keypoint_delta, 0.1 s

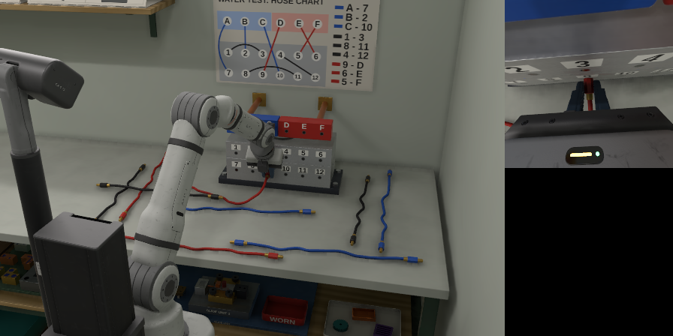R 42 824 1660, 12 85 51, 97 0 -22, 16. Base. Camera 1739, 0 44 90, 100 1 0

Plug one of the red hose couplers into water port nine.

R499499499482501505521501496 B500500500
